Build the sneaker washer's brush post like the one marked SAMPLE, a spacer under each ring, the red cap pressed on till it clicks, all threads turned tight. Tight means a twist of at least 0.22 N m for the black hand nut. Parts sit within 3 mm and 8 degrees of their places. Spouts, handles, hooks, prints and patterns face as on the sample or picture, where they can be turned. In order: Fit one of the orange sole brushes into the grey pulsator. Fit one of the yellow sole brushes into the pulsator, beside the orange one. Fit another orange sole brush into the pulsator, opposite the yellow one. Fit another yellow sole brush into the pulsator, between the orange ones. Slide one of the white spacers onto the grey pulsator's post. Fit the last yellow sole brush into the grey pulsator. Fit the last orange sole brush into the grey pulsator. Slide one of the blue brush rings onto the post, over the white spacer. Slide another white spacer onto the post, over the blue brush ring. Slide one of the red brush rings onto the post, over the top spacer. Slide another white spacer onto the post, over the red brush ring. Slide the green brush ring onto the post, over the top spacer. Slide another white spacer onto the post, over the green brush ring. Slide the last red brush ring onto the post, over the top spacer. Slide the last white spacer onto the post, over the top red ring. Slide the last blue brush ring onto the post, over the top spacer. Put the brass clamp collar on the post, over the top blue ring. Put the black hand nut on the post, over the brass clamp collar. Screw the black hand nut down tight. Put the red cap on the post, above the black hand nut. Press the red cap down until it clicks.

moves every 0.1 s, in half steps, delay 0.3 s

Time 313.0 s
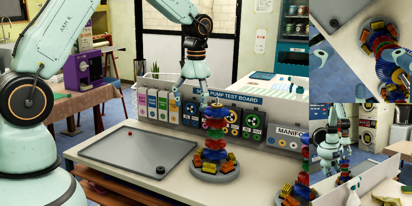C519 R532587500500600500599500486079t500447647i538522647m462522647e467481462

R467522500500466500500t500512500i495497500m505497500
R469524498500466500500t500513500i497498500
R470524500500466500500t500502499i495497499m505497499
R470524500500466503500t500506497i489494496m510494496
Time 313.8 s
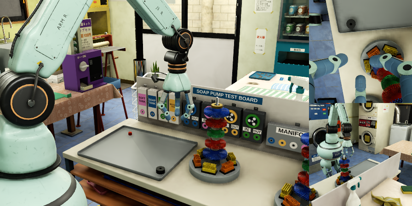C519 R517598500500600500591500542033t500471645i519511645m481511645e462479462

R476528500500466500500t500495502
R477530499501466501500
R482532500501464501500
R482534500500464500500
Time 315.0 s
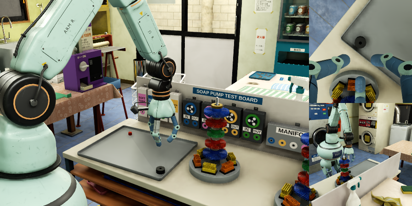C519 R504621500500600499532501595038t500473647i523513647m476513647e465485470

R497538500500478500500
R497534500500482500500
R500528500500488500500
R500520500500492500500
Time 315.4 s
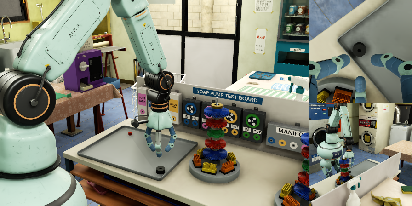C519 R503631500500600500510500599038t500473647i523513647m476513647e470490474

R500514500
R500510500
R500506500
hold
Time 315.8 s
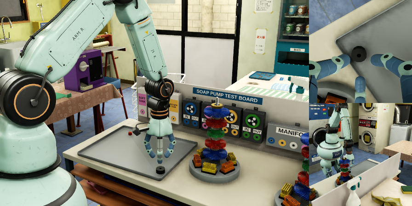C519 R502636500500600500501500600038t500473647i523513647m476513647e472494477

hold
R499518499
R499536499
R501538501
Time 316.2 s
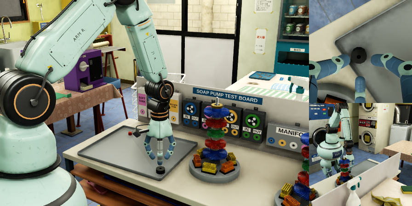C519 R502638500500600500501500600038t500473647i523513647m476513647e473496477

R501532501
R500526500
R500518500
R500510500
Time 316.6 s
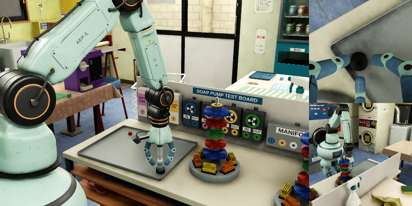C519 R502644500500600500502500600038t500473647i523513647m476513647e476500480

hold
hold
Rt500506500i495497500m506497500
Rt500504499i498499499m502499499
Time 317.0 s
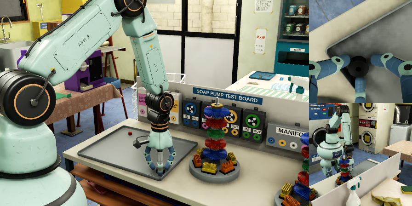C519 R502648500500600500501500600038t500473647i523513647m476513647e477503481

Rt500505498i493496497m507496497
Rt500505500i496498500m505498500
Rt500499501i501501501m499501501
Rt500502499i497498499m503498499
Rt500505497i492495496m507495496
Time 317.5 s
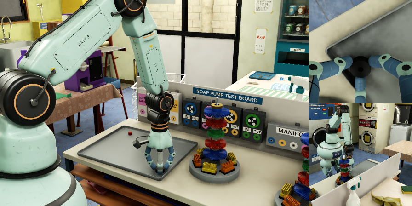C519 R502648500500600500502500600029t500477646i520511646m480511646e477503481

hold
R500498500t500506498m508496497
R500486500
R500470500
R500452500500496500500
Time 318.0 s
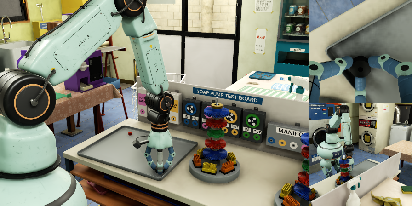C519 R502648500500600500502500600028t500478646i519511646m481511646e477503481

R504434499500490500500
R516414499500474500500
R528400501500458500500
R542396502500444500500
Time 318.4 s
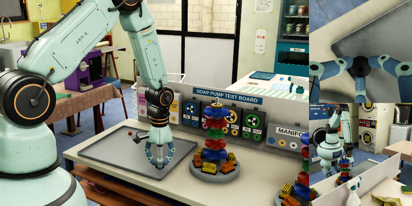C519 R502643500500600500501500600028t500478646i519511646m481511646e475498479

R552398501500432500500
R556400503500426500500
R559398503500422500500
R558400502500420500500
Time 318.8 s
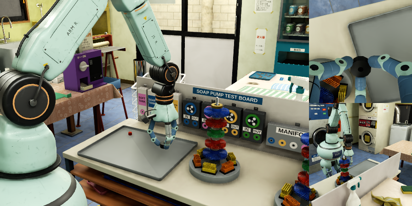C519 R508620500500600501471500596028t500478646i519511646m481511646e468486470

R561402502500418500500
R559408503500424500500
R561414505500430500500
R559424503500438500500
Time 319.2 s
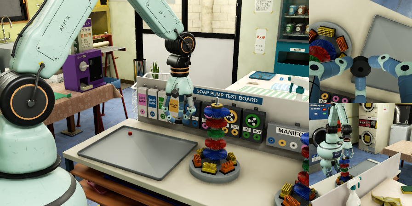C519 R521598500500600501423500564028t500479646i519511646m481511646e464480463

R561430502500446500500
R565438503500454500500m507495497
R566450502500462500500
R558468502500474500500
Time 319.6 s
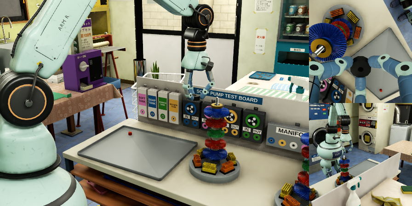C519 R534579501500600500401500515028t500479646i519511646m481511646e466480460

R542488502501486499500
R523496501
hold
R500500500499500499500
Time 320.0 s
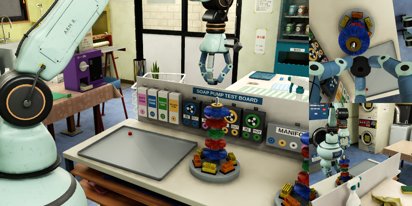C519 R548567501499600500401499486028t500478646i519511646m481511646e473485461

hold
hold
R503520500
R504540502
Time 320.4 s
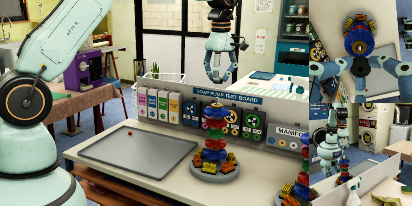C519 R551567501500600500401500484028t500478646i519511646m481511646e475487462

R504548502
R501544501
R500534500
R500522500
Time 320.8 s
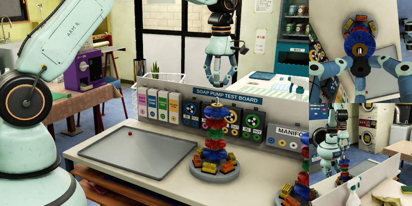C519 R552571501500600500401500484028t500478646i519511646m481511646e476488462

R500514500
R500510500
R500506500
hold
